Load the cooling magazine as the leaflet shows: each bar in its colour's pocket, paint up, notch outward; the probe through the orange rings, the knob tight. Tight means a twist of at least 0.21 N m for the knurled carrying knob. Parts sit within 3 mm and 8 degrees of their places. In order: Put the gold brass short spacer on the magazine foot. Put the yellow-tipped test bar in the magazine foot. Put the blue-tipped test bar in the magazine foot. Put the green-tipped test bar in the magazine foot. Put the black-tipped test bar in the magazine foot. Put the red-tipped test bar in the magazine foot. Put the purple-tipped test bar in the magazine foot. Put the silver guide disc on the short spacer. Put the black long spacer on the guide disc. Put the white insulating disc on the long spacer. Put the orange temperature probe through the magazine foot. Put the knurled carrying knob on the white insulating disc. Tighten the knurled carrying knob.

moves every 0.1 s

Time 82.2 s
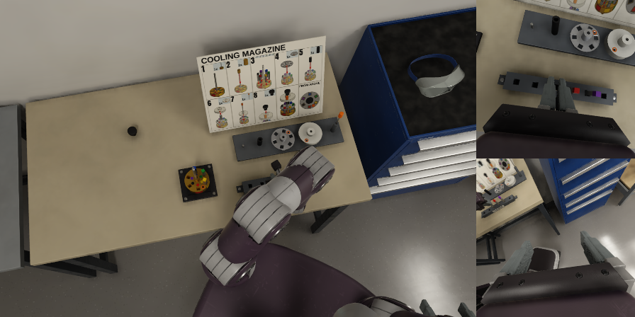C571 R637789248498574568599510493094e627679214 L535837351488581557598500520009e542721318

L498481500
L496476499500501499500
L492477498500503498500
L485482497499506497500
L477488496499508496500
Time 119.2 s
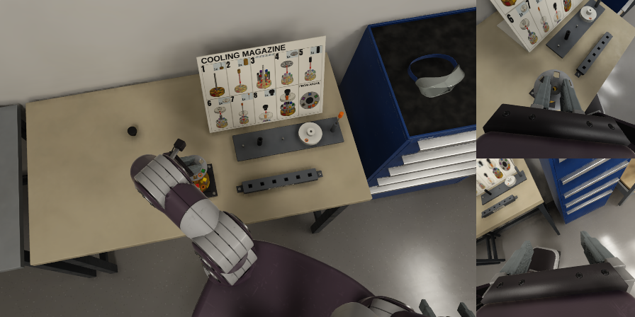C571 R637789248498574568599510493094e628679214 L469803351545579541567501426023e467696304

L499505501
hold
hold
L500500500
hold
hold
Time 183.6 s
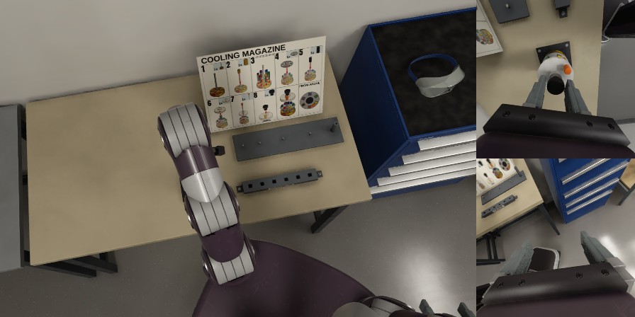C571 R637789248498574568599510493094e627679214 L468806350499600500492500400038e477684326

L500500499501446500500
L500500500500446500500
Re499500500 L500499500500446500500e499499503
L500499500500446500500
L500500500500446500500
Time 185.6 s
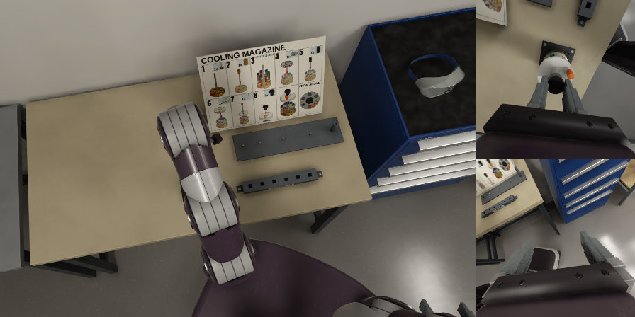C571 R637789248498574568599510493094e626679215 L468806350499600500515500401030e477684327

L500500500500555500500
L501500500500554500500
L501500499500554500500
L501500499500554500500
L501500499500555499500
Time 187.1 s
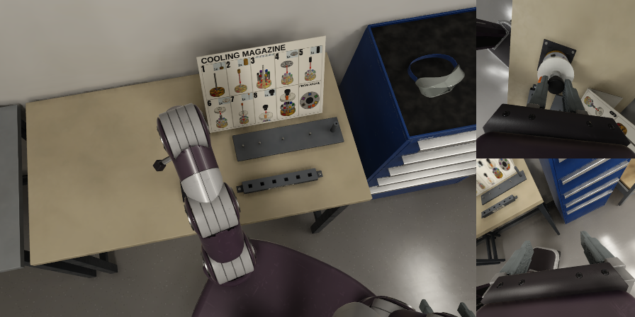C571 R637789248498574568599510493094e626679215 L468807350500600501479499598030e477684326

L500500499500555501500
L500500500500554500500
L500500500500554500500
L500500500500554500500
L500500500500551500500
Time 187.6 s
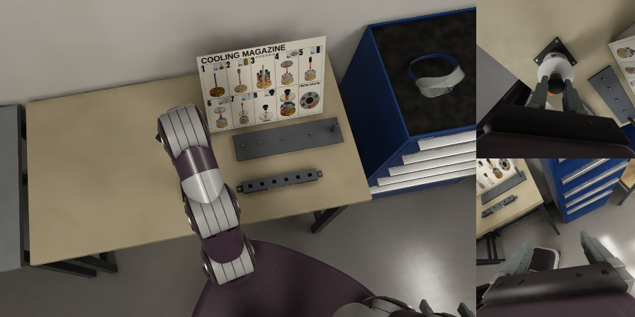C571 R637789248498574568599510493094e626679215 L468807349500600501572500570030e477684326

L500500500500532500500
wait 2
L500500500500500500500
hold
L500500500500500500510
L500500500500498500508
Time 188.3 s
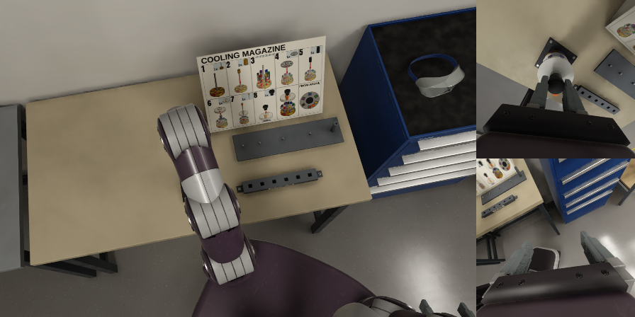C571 R637789248498574568599510493094e626679215 L468807349500600501584500555032e477684326

L500500500500496500500
L500499500500492500500
L500499500500486500500
L500500500500470500500
L500500500500454500500
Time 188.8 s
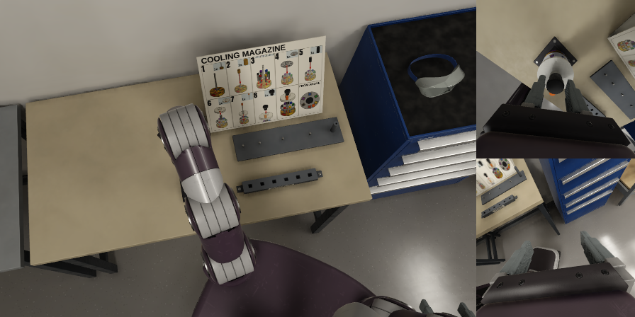C571 R637789248498574568599510493094e626679215 L468807350500600501566500575039e477684326

L500499499500447500500
L500499499500446500500
L500500500500446500500
L500500500500446500500
L500500500500445500500
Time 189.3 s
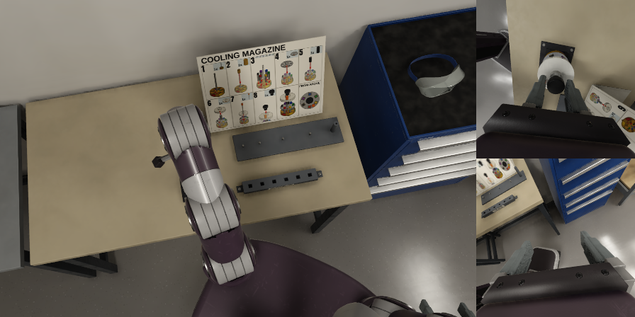C571 R637789248498574568599510493094e626679215 L468807350500600501471499596038e477684326

L499499500500445500500
L499499500500446500500
L500500499500446500500
L500500500500446499500
L500499500500446499500
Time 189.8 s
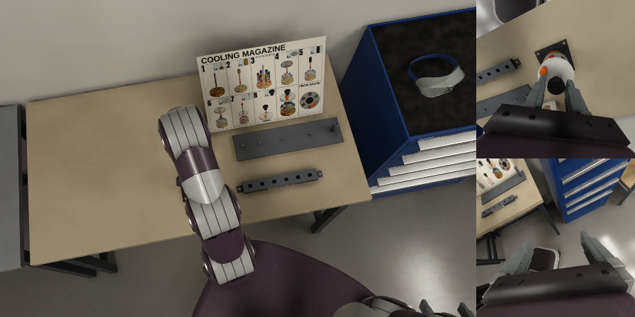C571 R637789248498574568599510493094e626679215 L468807349500600501403500525038e477684326

L500499500500446500500
L500500500500445500500
L500500500500445500500
L500500500500445500500
L500500500500446500500
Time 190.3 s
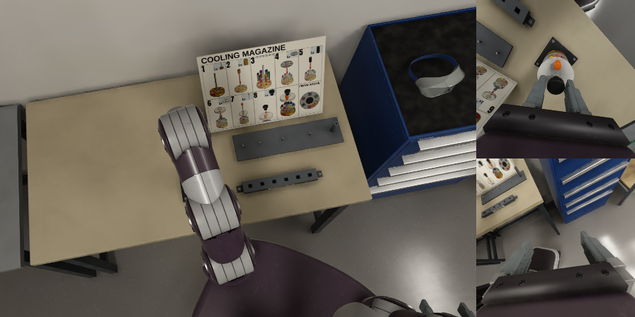C571 R637789248498574568599510493094e626679215 L468807350499600501429500430038e478684326

L500499499500446500500
L500499499500446500500
L500500499500446500500
L500500500501446500500
L500499500501446500500
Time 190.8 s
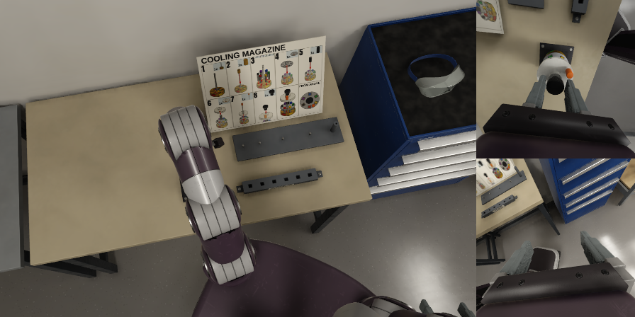C571 R637789248498574568599510493094e626679215 L468807350499600501522501402038e478684325

L500499500500445500500
L499499500500445500500
L500500500500446500500
L500500500500446500500
L500500500500446500500e499499502
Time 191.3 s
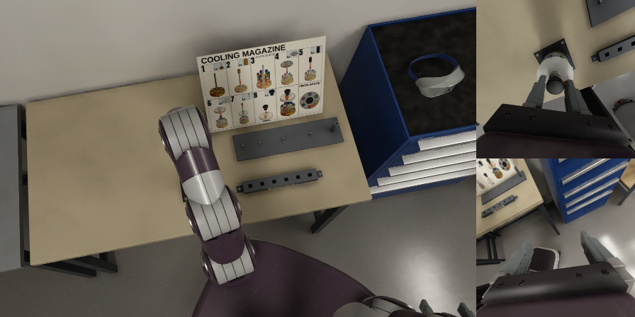C571 R637789248498574568599510493094e626679215 L468807350500600500595500468038e478685325

L500499500501450500487
L500499500501470500500
L500500499500492500500
L500500499500506500500
L500500499500515500494
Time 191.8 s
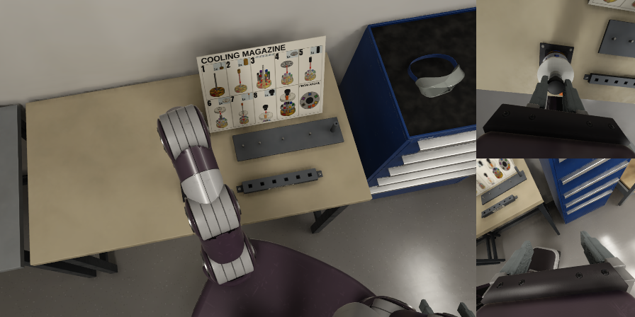C571 R637789248498574568599510493094e627679214 L468807350500600501599500511031e477684326

L500500499500531500500
L500500499500546501500
L500500499500553501500
L500500499500555500500
L500500499500555500500
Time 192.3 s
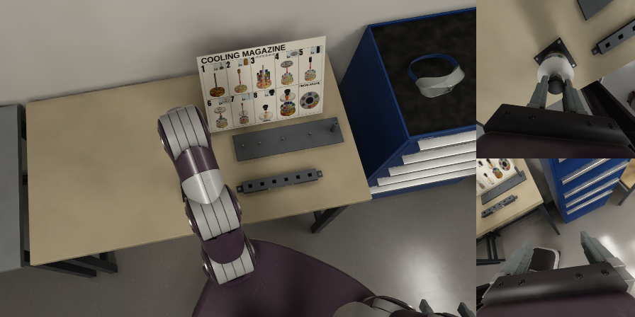C571 R637789248498574568599510493094e627679214 L468807350500600501576501435030e477684325

L500500499500554500500
L500500500500554500500
L500500500500554501500
L500500499500554501500
L500500500500555500500
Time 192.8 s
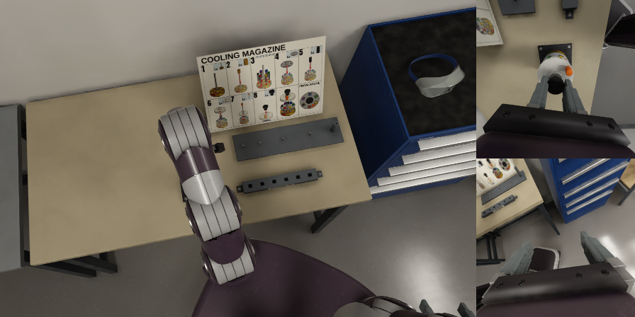C571 R637789248498574568599510493094e627679214 L468807350499600501484501401030e478684325

L500500500500554500500
L500500500500554500500
L500500500500554500500
L500500500500555500500
L500500500500554500500
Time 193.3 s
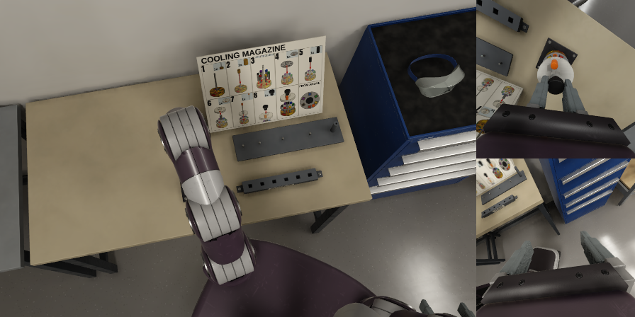C571 R637789248498574568599510493094e627679214 L468807349500600501407500462030e477685325

L500500500500554500500
L500500500500555500500
L500500500500555501500
L501500500500554501500
L500500500500554500500
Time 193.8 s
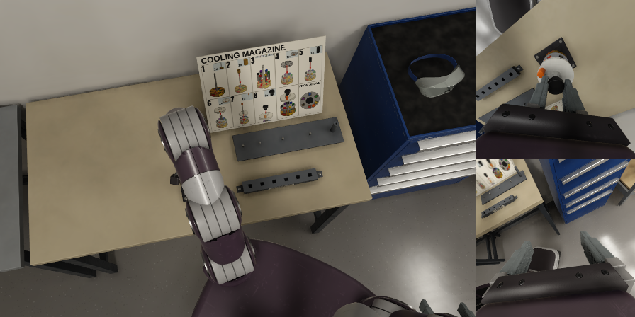C571 R637789248498574568599510493094e627679214 L468807350500600501420499559030e478685325

L500500500500554500500
L500500500500555500500
L501500500500555500500
L501500500500554500500
L501500500500554500500
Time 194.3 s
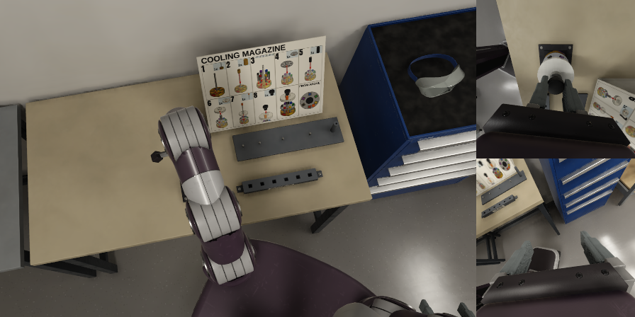C571 R637789248498574568599510493094e627679214 L468807350500600500509500600030e478685325

L500500499500554500500
L500500499500554500500
L501500499500551500500
L501500499500532500500
L500500499500511500500
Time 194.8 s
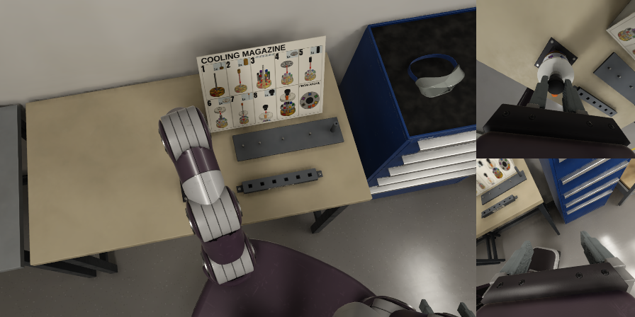C571 R637789248498574568599510493094e627679214 L468807350499600501582500557030e478685325

hold
hold
L501500499500498500510
L501500499500496499508
L500499500500492500500
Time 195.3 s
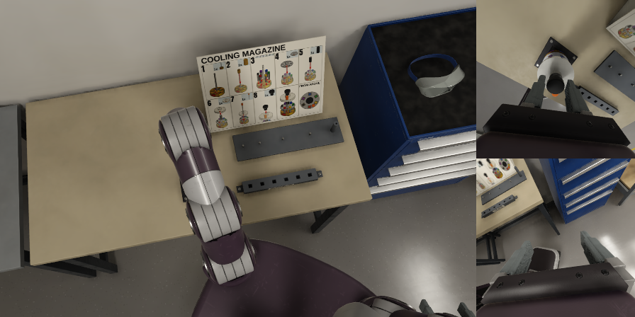C571 R637789248498574568599510493094e627679214 L468807349500600501582500557040e478685325

L499499501500486500500
L500499500500470500500
L500500500500455500500
L500500500500449500500
L500499500500448500500
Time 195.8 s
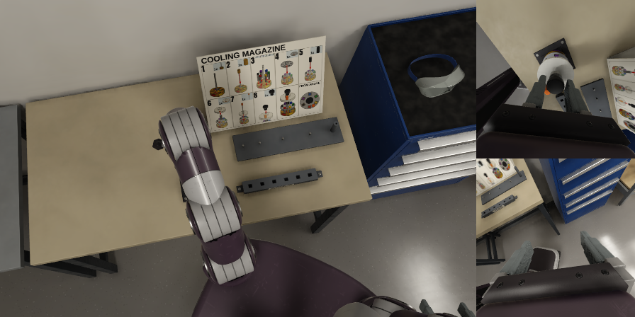C571 R637789248498574568599510493094e627679214 L468807350500600501533500594038e478685325

L500499500500448500500
L500500500500447500500
L499500500500447500500
L500500499500448500500
L500499499500448500500
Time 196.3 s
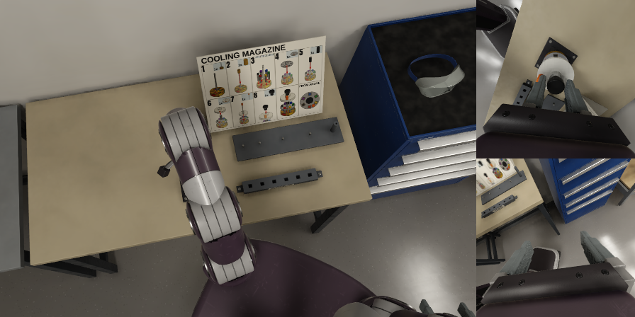C571 R637789248498574568599510493094e627679214 L468807350500600501439499579038e478685325

L500499500500447500500
L500500500500448500500
L500500500500448500500
L500499500500447500500
L500499500500447499500
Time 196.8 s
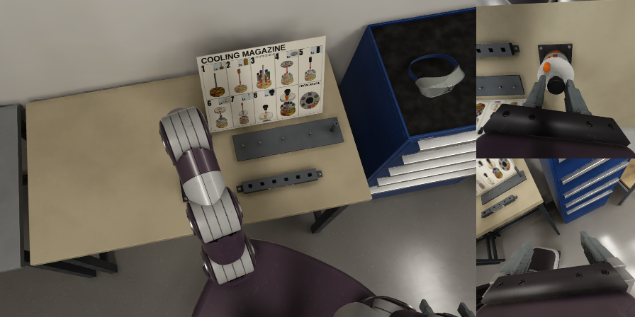C571 R637789248498574568599510493094e627679214 L468807350499600500400499492038e478685325

L500500500500447499500
L499500499500451500500
L499500500500470500500
hold
L500499500500499500500
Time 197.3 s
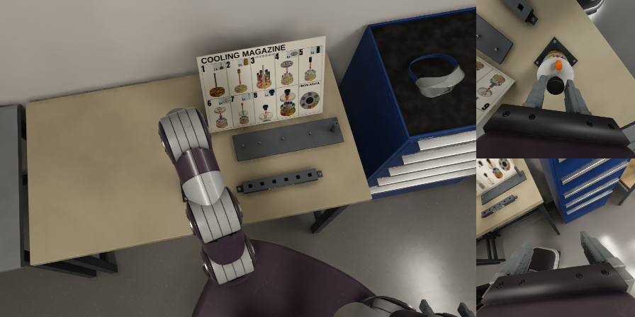C571 R637789248498574568599510493094e627679214 L468807350500600500427500432038e478685325

hold
hold
L500500500500501500483
L500500500500503500500
L500500500500508500500
